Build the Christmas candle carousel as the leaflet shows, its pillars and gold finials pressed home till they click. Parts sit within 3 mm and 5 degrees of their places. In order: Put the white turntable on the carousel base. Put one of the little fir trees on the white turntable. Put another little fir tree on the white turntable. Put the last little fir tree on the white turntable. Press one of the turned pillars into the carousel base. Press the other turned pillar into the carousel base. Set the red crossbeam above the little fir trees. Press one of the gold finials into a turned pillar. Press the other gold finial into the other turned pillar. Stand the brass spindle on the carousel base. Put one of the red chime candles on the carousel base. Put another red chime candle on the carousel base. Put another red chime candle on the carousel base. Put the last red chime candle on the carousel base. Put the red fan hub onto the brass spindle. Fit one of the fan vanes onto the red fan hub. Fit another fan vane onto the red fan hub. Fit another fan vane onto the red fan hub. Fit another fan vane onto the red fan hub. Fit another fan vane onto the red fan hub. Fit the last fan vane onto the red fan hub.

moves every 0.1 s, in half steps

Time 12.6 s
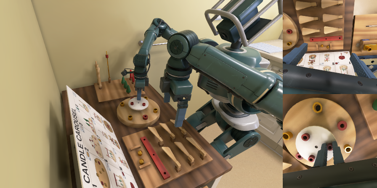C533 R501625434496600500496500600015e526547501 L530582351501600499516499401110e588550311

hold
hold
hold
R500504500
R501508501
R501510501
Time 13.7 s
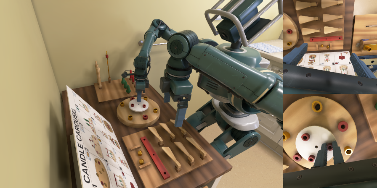C533 R501628435495600501495499600015e526548501 L530582351501600499516499401110e588550311

R500508500
R500506500
hold
hold
R500502500500500500511
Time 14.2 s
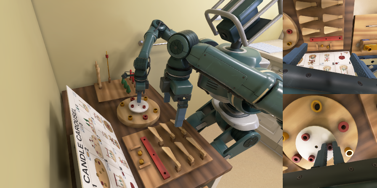C533 R501629435495600501495499600015e525549501 L530582351501600499516499401110e588550311

hold
hold
hold
R500496500
R500478500
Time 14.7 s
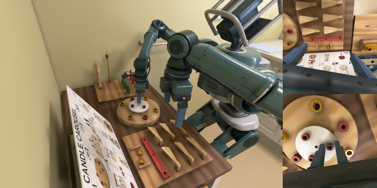C533 R501629435495600501495499600026e525549501 L530582351501600499516499401110e588550311

R498460504500500500517e511478506
R489450523499504499500
R479452548500510497500
R467462570500512497500
R459472586500512497500
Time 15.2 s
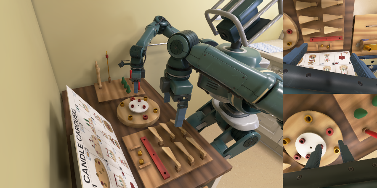C533 R496617446497600500502500600043e529545509 L530582351501600499516499401110e588550311

R456484591500514497500e518502556
R456492591502514496500
R459504583502512496500
R465516575501510499500
R476526551500508500500
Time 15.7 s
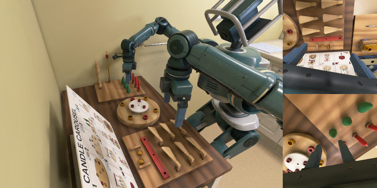C533 R485618468500600500513500599043e532548523 L530582351501600499516499401110e588550311

R487528525
R494518508
hold
hold
hold
R503516500
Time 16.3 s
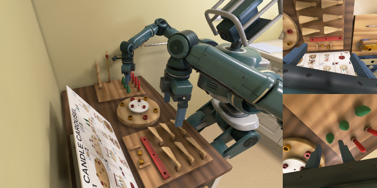C533 R484621470500600500514500599043e532550524 L530582351501600499516499401110e588550311

R503532500
R503542500e492508494
R500542500501500501500e492510494
R500542500e490526501
R500542500e490538507
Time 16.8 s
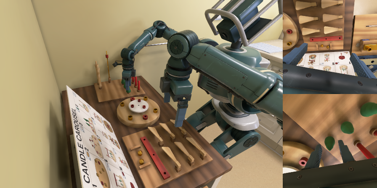C533 R484631470500600501514499599043e530554524 L530582351501600499516499401110e588550311

R500536500
R500530500
R500516500
hold
hold
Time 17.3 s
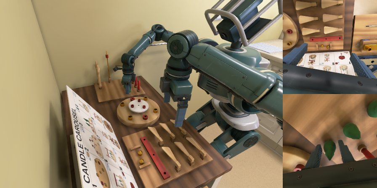C533 R484638470499600501514499599043e529559524 L530582351501600499516499401110e588550311

R500500500500500500481
hold
hold
hold
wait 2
R500492500500500500494
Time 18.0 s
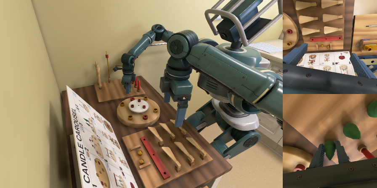C533 R484638470499600501514499599029e529559524 L530582351501600499516499401110e588550311

R500476500
R503460494500502500500
R509452481500506500500
R519450461501510499500
R527450441500514500500
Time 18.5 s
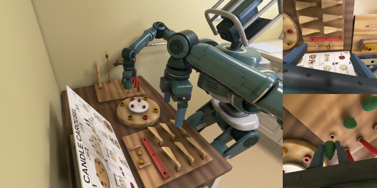C533 R486627466499600501518499598029e530554523 L530582351501600499516499401110e588550311

R535454425500516500500e497462457
R540462418500516500500
R540468416499516499500
R540476416499516499500
R536488424500516500500
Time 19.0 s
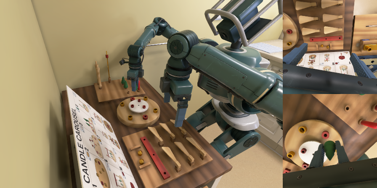C533 R496618445499600501533499594029e528546510 L530582351501600499516499401110e588550311

R532504436500512500500e494488449
R522518456500508500500
R510528478
R503526492
R501514499
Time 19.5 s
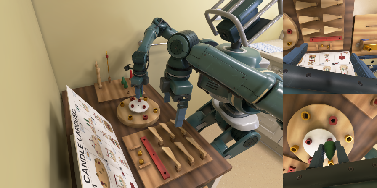C533 R501622434499600502539499592029e526546501 L530582351501600499516499401110e588550311

hold
hold
hold
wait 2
R499504501
R499508501
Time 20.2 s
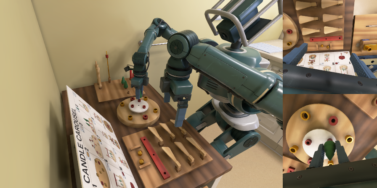C533 R501623435499600502539499592029e526546501 L530582351501600499516499401110e588550311

R499510501
R500510500
R500508500
R500508500
R500506500
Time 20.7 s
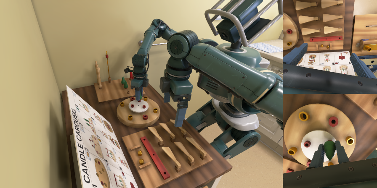C533 R501625435499600502539499592029e526548501 L530582351501600499516499401110e588550311

R501506499
R500508500
R500508500
R500508500
R500506500
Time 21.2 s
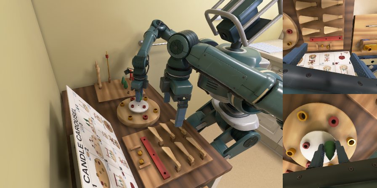C533 R501627435499600502539499592029e525548500 L530582351501600499516499401110e588550311

R500504500
hold
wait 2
R500500500500500500511
hold
hold
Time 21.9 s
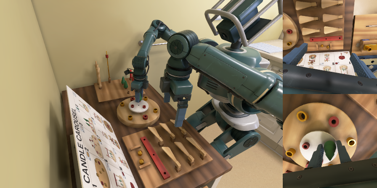C533 R501628435499600502539499592039e525549500 L530582351501600499516499401110e588550311

hold
R500490500
R500470500
R500452500
R499442499
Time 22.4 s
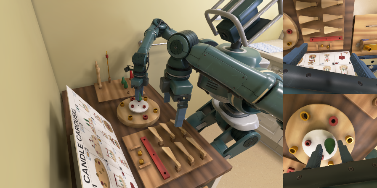C533 R501622435499600502539499592040e526546501 L530582351501600499516499401110e588550311

R498440504e515472508
R495442512500502500500e516472512
R486454532500506500503
R473472557499510499500
R465488577499512499500
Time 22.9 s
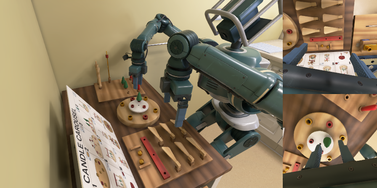C533 R498608441499600501543499590043e530542508 L530582351501600499516499401110e588550311

R461500589500512500500
R460508593500514500500e517510558
R458514594500514500500
R458518591500514500500
R458524591500514500500
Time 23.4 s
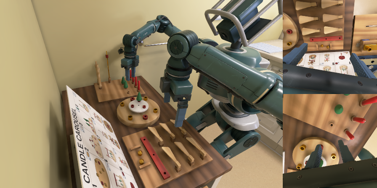C533 R487611466500600500554500584043e534546523 L530582351501600499516499401110e588550311

R462528586500514500500
R465534577501514501500e508520530
R474536558501510501500e505516520
R484536533e499516511
R492526515
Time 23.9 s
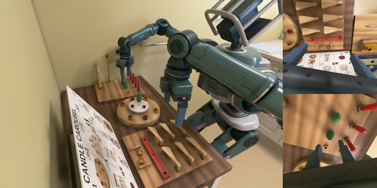C533 R479620483500600500562500579043e535552531 L530582351501600499516499401110e588550311

R497512506
hold
hold
hold
R500514500
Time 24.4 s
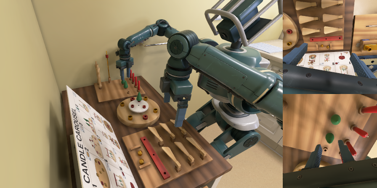C533 R479621484500600500562500579043e535552531 L530582351501600499516499401110e588550311

R499530499
R500540500501502499500e490532504
R500542500
R500544500500500500500
R500542500
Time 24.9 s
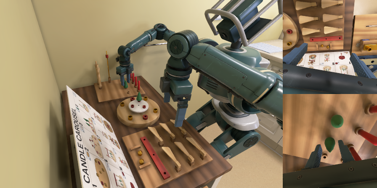C533 R478632484500600501562499578043e533559532 L530582351501600499516499401110e588550311

R501536499
R500530500
R500516500
hold
hold
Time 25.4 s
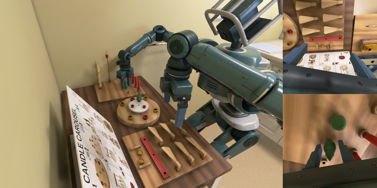C533 R478638484500600501562499578043e532561531 L530582351501600499516499401110e588550311

R500500500500500500482
hold
hold
hold
R500496500
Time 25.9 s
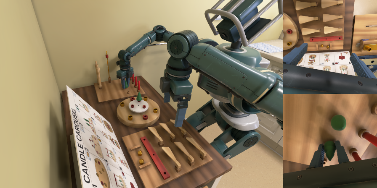C533 R478638484500600501562499578029e532561531 L530582351501600499516499401110e588550311

R500484500500500500493
R500468497500500500504
R504458480500506500500
R508454464500514500500
R513456440500522500500e492466467
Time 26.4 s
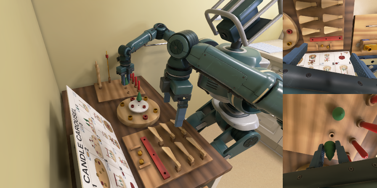C533 R480628479500600501568500574029e532558530 L530582351501600499516499401110e588550311

R517460420500530500500
R517468412500534500500
R519474410500534500500
R519476408499536499500
R520478406500536500500
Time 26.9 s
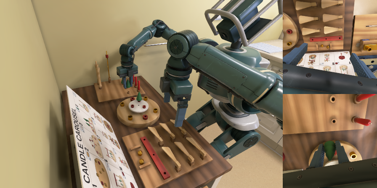C533 R485620455500600501588499548029e528551515 L530582351501600499516499401110e588550311

R520480406500534500500e488478430
R520482406500534500500e491478424
R519488405499534501500
R519494408499534501500
R517504420500528500500
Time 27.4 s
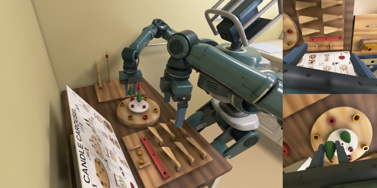C533 R491617429500600501598500519029e526546495 L530582351501600499516499401110e588550311

R515514433500520500500
R509524459497512500500
R504528483
R502520496500500500500
hold
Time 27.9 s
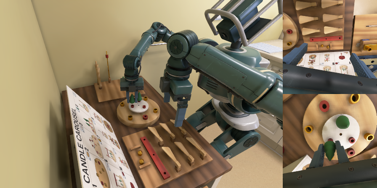C533 R492622422500600501599500511029e524549486 L530582351501600499516499401110e588550311

R500500500
R499500501
hold
R500504500
R501508501
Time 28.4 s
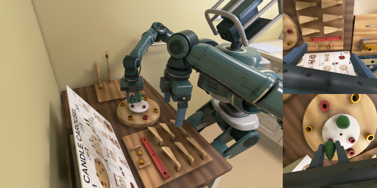C533 R492623422500600501599500512029e524550486 L530582351501600499516499401110e588550311

R501510501
R500510500
R501510499
R500508500
R500506500
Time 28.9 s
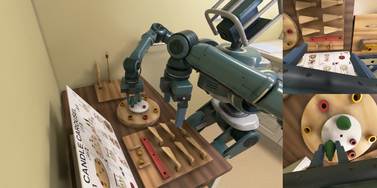C533 R493625422500600501599500512029e524551486 L530582351501600499516499401110e588550311

R500506500
R500508500
R500508500
R500508500
R500506500
